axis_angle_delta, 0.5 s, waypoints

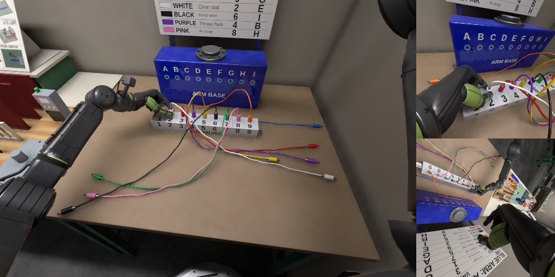R 633 -160 475, 80 -2 -60, -39 74 -54, 15, tips 15 26 124, 15 68 125, 6 44 74, -10 40 66, -21 39 60. L 634 53 61, -15 -69 -71, -97 25 -4, 0, tips 19 -37 123, 16 -59 126, 7 -45 62, -10 -43 56, -22 -42 51. Base. Head -8 49. Camera 100 -10 505, 65 -9 -75, -14 -99 0

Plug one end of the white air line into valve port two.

right gripper: 1.4; thumb: 0.0 0.0 0.0; index: 0.0 -0.1 0.0; middle: 0.0 0.0 0.0; ring: 0.0 0.0 0.0; little: 0.0 0.0 0.0
left position: -0.2 0.0 -1.8; rotation: 0.63 0.73 -0.26 1.5; thumb: 0.0 -2.5 -1.1; index: 0.6 3.0 -1.4; middle: 0.0 0.0 0.0; ring: 0.0 0.0 0.0; little: 0.1 0.1 0.1
base: 0.0 0.0 0.0
